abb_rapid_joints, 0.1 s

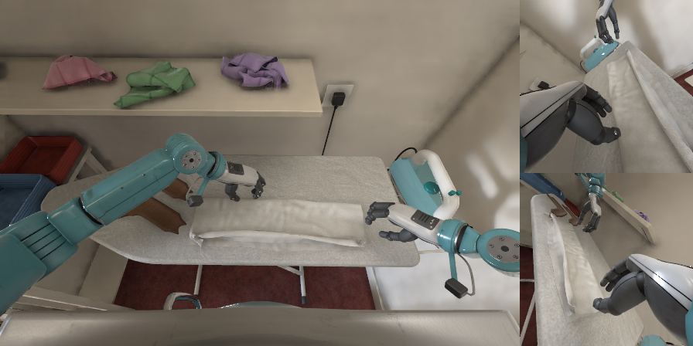R joints 45 86 -96 122 114 9 -55, 319 -287 982, 22 19 -96, 73 62 29, 26, tips 15 26 125, 21 68 125, 4 67 125. L joints 39 27 -56 96 62 -60 -28, 412 37 971, 1 -4 -100, -24 97 -4, 34, tips 15 -22 124, 21 -71 126, 4 -71 125. Torso joints 469. Base. Head 0 54. Camera 98 0 1516, 58 0 -81, 0 -100 0
T_ROB_R: MoveAbsJ [45.3,86.1,-96.1,121.7,113.8,8.6,-55.1], vmax, fine, tool0;
T_ROB_R: g_MoveTo 26.0;
T_ROB_R: Set_thumb [15.1,26.4,124.6];
T_ROB_R: Set_index [21.1,67.5,125.2];
T_ROB_R: Set_middle [4.0,67.4,125.4];
T_ROB_L: MoveAbsJ [38.5,26.9,-56.2,95.5,62.0,-60.4,-28.1], vmax, fine, tool0;
T_ROB_L: g_MoveTo 33.8;
T_ROB_L: Set_thumb [14.9,-22.4,124.3];
T_ROB_L: Set_index [20.8,-71.0,125.6];
T_ROB_L: Set_middle [3.9,-71.2,125.4];
Set_torso [469.2];
Set_base [0.0,0.0,0.0];
Set_head [-0.1,54.4];

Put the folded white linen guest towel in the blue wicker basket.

T_ROB_R: MoveAbsJ [45.3,86.1,-96.1,121.7,113.8,8.6,-55.0], vmax, fine, tool0;
T_ROB_R: g_MoveTo 25.9;
T_ROB_R: Set_thumb [14.9,25.8,124.5];
T_ROB_R: Set_index [21.6,67.4,125.3];
T_ROB_R: Set_middle [3.9,67.8,125.4];
T_ROB_L: MoveAbsJ [41.2,21.3,-57.9,89.3,61.8,-61.1,-30.3], vmax, fine, tool0;
T_ROB_L: g_MoveTo 33.6;
T_ROB_L: Set_thumb [15.0,-22.8,124.3];
T_ROB_L: Set_index [20.8,-70.6,125.6];
T_ROB_L: Set_middle [3.9,-70.8,125.3];
Set_base [0.0,0.2,0.0];
